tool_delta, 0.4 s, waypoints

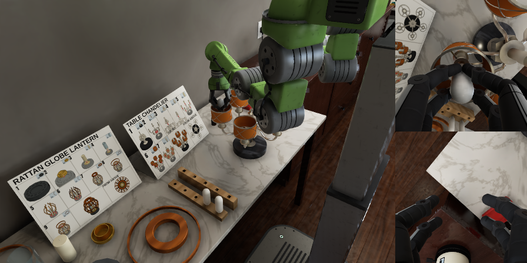R 496 577 1374, 0 100 -1, -100 0 -9, 60, tips 19 -38 147, 18 38 147, -18 38 146, -18 -38 147. L 54 660 1107, 4 100 0, 99 -4 -15, 0, tips 19 8 145, 18 -7 145, -18 -8 145, -18 8 146. Base. Camera 923, -5 58 81, 100 8 0

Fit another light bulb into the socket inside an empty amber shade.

R500500500500500500501i500500500m500500500r500500500 L500501500500500505521t500510502i500488501m500489502r500511501 B500500500
